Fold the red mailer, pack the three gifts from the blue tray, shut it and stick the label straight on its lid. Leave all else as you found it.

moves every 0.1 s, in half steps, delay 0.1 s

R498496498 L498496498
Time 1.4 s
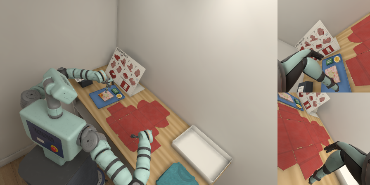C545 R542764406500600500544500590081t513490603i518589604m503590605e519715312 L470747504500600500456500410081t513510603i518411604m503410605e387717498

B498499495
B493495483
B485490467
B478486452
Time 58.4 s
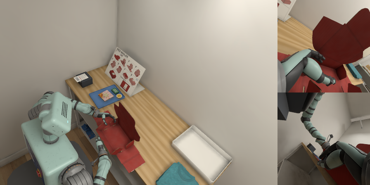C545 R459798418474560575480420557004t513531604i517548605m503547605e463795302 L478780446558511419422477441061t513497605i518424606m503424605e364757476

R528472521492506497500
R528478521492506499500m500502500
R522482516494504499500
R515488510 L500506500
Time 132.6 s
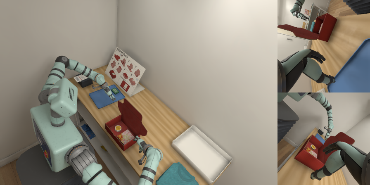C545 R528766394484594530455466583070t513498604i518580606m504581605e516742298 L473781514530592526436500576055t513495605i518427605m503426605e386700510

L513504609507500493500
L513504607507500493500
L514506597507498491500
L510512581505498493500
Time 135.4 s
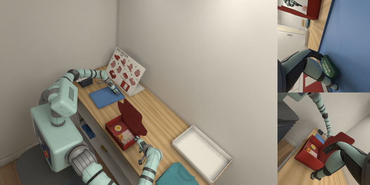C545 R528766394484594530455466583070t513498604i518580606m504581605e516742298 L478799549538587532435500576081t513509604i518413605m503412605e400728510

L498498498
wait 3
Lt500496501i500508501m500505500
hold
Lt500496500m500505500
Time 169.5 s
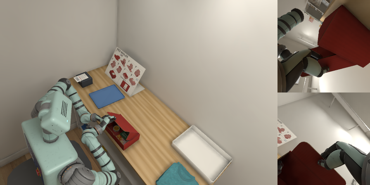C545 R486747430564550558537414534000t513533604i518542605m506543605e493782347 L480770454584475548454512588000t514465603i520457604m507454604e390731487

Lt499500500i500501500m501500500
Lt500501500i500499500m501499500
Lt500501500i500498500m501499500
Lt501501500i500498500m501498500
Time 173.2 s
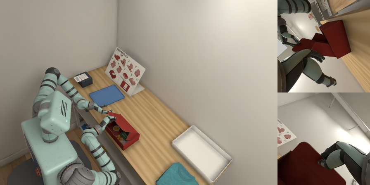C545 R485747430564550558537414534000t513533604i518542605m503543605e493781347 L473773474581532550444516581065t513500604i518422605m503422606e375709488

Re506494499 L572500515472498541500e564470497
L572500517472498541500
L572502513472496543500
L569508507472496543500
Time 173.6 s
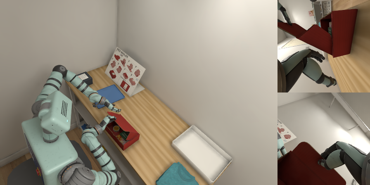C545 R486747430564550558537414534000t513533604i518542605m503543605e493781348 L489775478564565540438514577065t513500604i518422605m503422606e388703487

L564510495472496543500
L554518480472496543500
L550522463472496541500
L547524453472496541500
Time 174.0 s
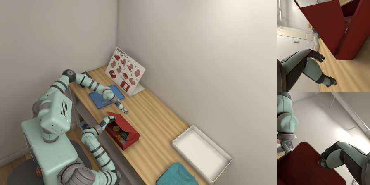C545 R485747430564550558537414534000t513533604i518542605m503543605e493782348 L501780475538589525432509572065t513500604i518422605m503422606e402710486

L541526450474496541500
L531528451476496539500
L519524454479498532500
R500498498t504527485m501489493 L508518463484498524500
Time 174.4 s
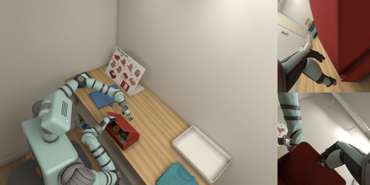C545 R486747430564550558537414534000t513533604i518542605m503543605e493782348 L509786464509599506428502569065t513500604i518422605m503422606e421714479

L500512476491498513500
L495508486496500504500
L495502492
hold
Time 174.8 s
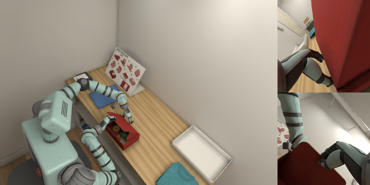C545 R486747430564550558537414534000t513533603i518542605m504543605e493782348 L509789460500600500428500569065t513500604i518422605m503422606e427717475

L498498498
L498498498
hold
hold
R498502496504500496500
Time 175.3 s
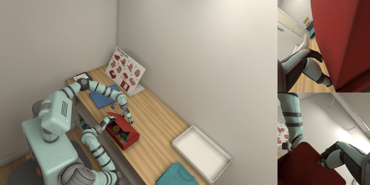C545 R486747430564550558537414534000t513533603i518542605m504543605e493782348 L509790460500600500428500569065t513500604i518422605m503422606e427717476

R495506494507500491500
R493512491511500487500
R491518489514502482500
R489522489518502480500
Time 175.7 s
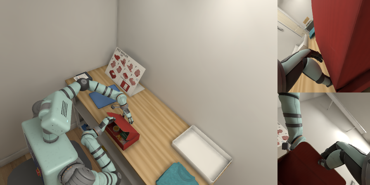C545 R485748429566543561532410529000t513533603i518542605m504543605e494782345 L509790460501600500428500569065t513500604i518422605m503422606e427717476

R491524491520500480500
R493528493520500480500
R495530494518500478500
R498530498518500478500
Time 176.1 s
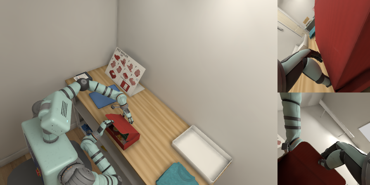C545 R483753427572524565518403515000t513533603i518542605m504543605e495783340 L509790460501600500428500569065t512500604i518422605m503422606e427717475

R502530502518500480500 Lt502501500
R504532504518500480500 Lt503501500
R507534505518500478500t504525487m500487493 Lt504501500
R511534509518500478500t504526486m500489494e507494511 Lt505501500i502500500
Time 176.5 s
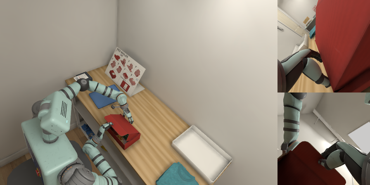C545 R481758426574503567502400501000t513535603i518543606m504544605e496783338 L509789460501600500427500569065t509500604i516422605m503422606e427718475

R513532513518500480500 Lt506501501
R513528513516500482500 Lt507501501i503499500
R511524511514500482500 Li503499500
R511522509512502485500 Lt506499500
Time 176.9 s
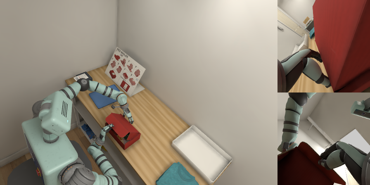C545 R483764427573482566487402488000t513533603i518543605m504543605e496783340 L509790460500600500427500569067t511501604i517422605m503422606e427717475

R513520511511502489500 Lt505500500i501500500
R515518512505500493500t504529484 Lt502495501i500503501m500502500
R515516512502500498500 Lt502491501i500506501m500503500
R515514512500500500500 Lt502492501
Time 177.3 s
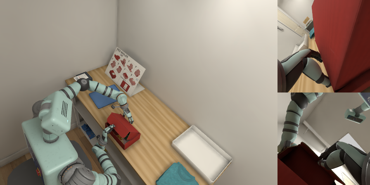C545 R485768429571469564477405479000t513532604i518542605m504544605e494783343 L509789460500600500427500569066t511500605i517422605m503422606e427717475

R515512510 Lt503494501i501504500
Lt503498500i502502500
Lt503500500i502500500m500499500
R502500500
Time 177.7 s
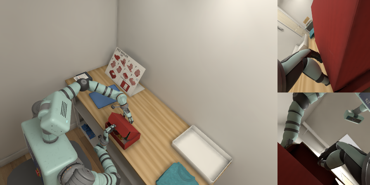C545 R487769431570466563475406477001t513531604i518543606m504546605e493783344 L509789460500600500427500569058t509495605i516424606m504424606e427717475

R495492494495500507500 Lt503501500i502499500m500498500
R491484489491500511500 Lt503502500
R486476485486500516500e514496484
R487470487482500520500 Lt503502500i501499500
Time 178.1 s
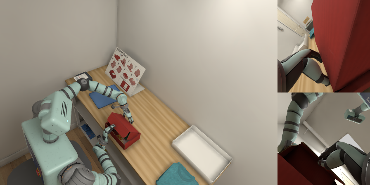C545 R485767429571470564478405480000t513532604i518543605m504544605e494783343 L509789460500600500427500569061t510496605i516423605m504423606e427717475

R489466487478500524500i497480490m500490496
R491464489477500527500
R491466491478500524500t504530483m500492496
R493474495484500518500 Li501499500m500499500
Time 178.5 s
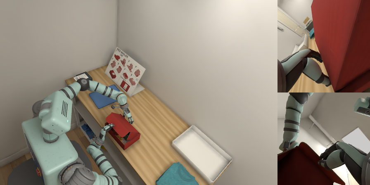C545 R483761427574492567494400495000t513532604i518542605m503543605e496783339 L509789460500600500428500569062t511498605i517423606m504422606e427717476

R496484496491500511500 Lt501501500
R498492496496500504500
hold
Rm503491495
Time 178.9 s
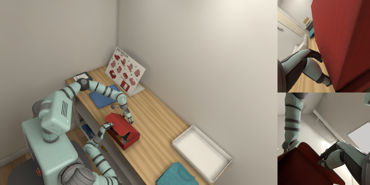C545 R482758427574505567504400503000t512533603i518542605m501543605e495783338 L509790460500600500428500569064t512498605i518422606m503422606e427717476

hold
Rt503523490i498485493m501493496
R498498498496498504500t500508497i499495498m498497498
R498498498493498509500t499499500i500501500m497500500
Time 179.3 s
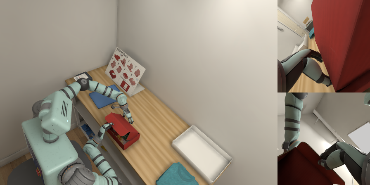C545 R482758426574504567503400503000t513533603i518542606m505543605e496783338 L509790460500600500428500569064t512498605i518422606m503422606e427717476

R498498498487498513500t500499500m499501500e506498501
R498498496484496518500t500498500i500501500m499502500
R498498496480496522500i500502500m499502500
R496498496478496524500t500495500i500507500m499507500
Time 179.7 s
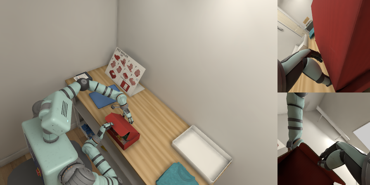C545 R482759426572518568513402512002t512530604i518545606m502545606e496783337 L509790460500600500428500569064t512498605i518422606m503422606e427717476

R494496497479496526500t500489500i500514499m500509498 Lt500502500i500499500
R494496497479496526500t500484500i500518498m501513498
R494496499477496529500t500483500i500518499m501514499e487502513
R492494503477496529500t501489500i500511500m501514500
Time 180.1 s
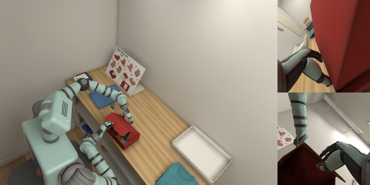C545 R481760426564542565531409529022t512521604i518557605m501555604e493785338 L509790460501600500428500569065t512500605i518422606m503422606e426717476

R494492505477498529500t501496501m502510501
R494492505475498529500m501506501e475502531
R495492507475496531500t500501500m501503501e494488543
R497490508477498531500m501500500e514474553
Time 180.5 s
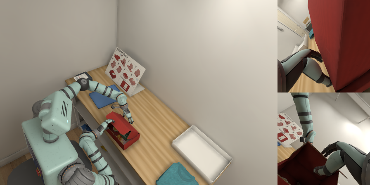C545 R479759427550566556549425545045t513511605i518568605m503569605e488786343 L509790460500600500428500569066t512500605i518421606m503422606e427717476

R495490511477498529500m500498500e561436568
R495490511477498529500e611384577
R499488510475498531500e599378566
R499486508475500531500e557410546
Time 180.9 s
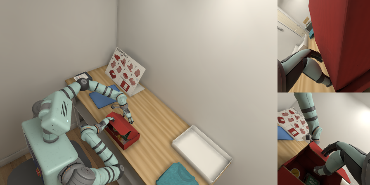C545 R478759429532584543562447558044t513512604i518568605m503569605e501771357 L509790460501600500428500569066t512500605i518421606m503422606e427717476

R497486508475500531500e527438531
R497486512475498533500e514456523
R499486514475498533500e508470517
R501488514477500531500e502478516
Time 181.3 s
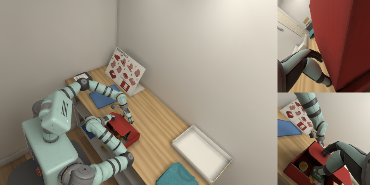C545 R477757431511596526571474566044t513511604i518568605m503568605e510754366 L509789460501600500428500569066t512500605i518421606m503422606e426717476

R503488514479500528500m501500500e497484514
R504490516479500528500e495488515
R504492518482500524500e493492513
R506492517490500519500e493496509
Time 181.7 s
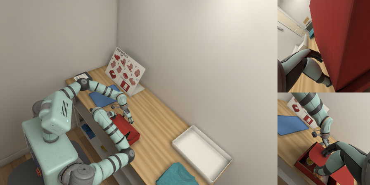C545 R478755435489599509573502568043t513512604i518568605m504566605e510749369 L509790460500600500428500569066t512500605i518421606m503422606e426717476

R508496517497500510500m500502501e494504505
R510500517502500502500m500503501e494508503
R512502515506500495500e494512499
R511504513509500493500m500505502e495514494
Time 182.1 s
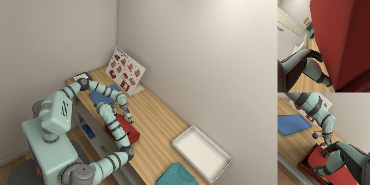C545 R479754439480598504573512567041t513512604i518566605m504564604e509748371 L509790460501600500428500569066t512500605i518421606m503422606e426717476

R509506509509500491500m499506502 Lt501499500
R507506505507500491500m499508502
R504506504506500495500i499504500m499510502
Rm500512502
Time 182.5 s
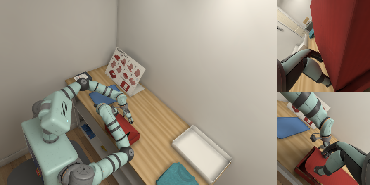C545 R481754441485598510573504568039t513512604i518565605m504562604e509749370 L509789460501600500428500569065t512500605i517421606m503422606e427717476

Ri500501500m500514503
Rm500516503 Lt502501500
Rm500517503
Ri500499500m500519503
Rt500498500i500501500m500521503
R502508500504500496500t500493500i500506500m500528502 Lt503501500
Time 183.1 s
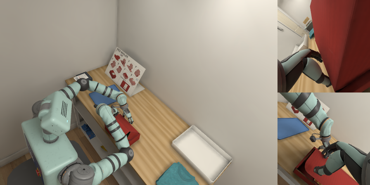C545 R481754441486598511573503568041t513512604i518568605m504562603e509750370 L509789460501600500428500569066t512500605i517421606m503422606e427717476

R502512502507500491500m500530501
R504518502514500484500m500529499
R504526504520500480500m500530499 Li501500499
R504532504520500478500t500498500m499531499
